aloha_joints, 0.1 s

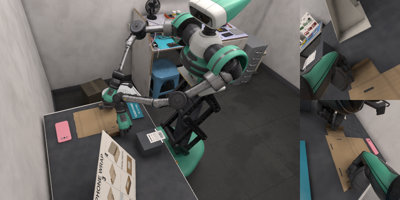R joints 80 38 -115 84 64 -21 26, 531 -110 14, 1 0 -100, 78 63 1, 0, tips 21 44 80, 18 45 123, 6 43 75, -10 41 66, -22 38 59. L joints 52 -2 -58 46 11 -104 127, 531 100 7, 1 -2 -100, -1 -100 2, 0, tips 18 -38 104, 19 -52 106, 7 -44 65, -10 -41 58, -21 -40 53. Torso joints 349. Base. Camera 748 801 995, -34 -63 -69, -91 40 9
[0.905, -0.031, -1.004, 0.794, 0.199, -1.807, 2.222, 0.00, 0.018, -0.038, 0.104, 0.019, -0.052, 0.106, 0.007, -0.044, 0.065, -0.010, -0.041, 0.058, -0.021, -0.040, 0.053, 1.405, 0.662, -2.010, 1.463, 1.120, -0.368, 0.459, 0.00, 0.021, 0.044, 0.080, 0.018, 0.045, 0.123, 0.006, 0.043, 0.075, -0.010, 0.041, 0.066, -0.022, 0.038, 0.059, 0.349, 0.000, 0.000, 0.000]

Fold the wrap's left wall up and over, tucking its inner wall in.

[0.907, -0.039, -1.005, 0.789, 0.197, -1.802, 2.228, 0.00, 0.020, -0.052, 0.096, 0.023, -0.036, 0.096, 0.006, -0.045, 0.063, -0.010, -0.041, 0.057, -0.021, -0.040, 0.052, 1.394, 0.653, -2.017, 1.448, 1.126, -0.363, 0.453, 0.00, 0.021, 0.044, 0.080, 0.017, 0.050, 0.125, 0.006, 0.043, 0.074, -0.010, 0.041, 0.066, -0.021, 0.039, 0.059, 0.348, 0.000, 0.000, 0.000]
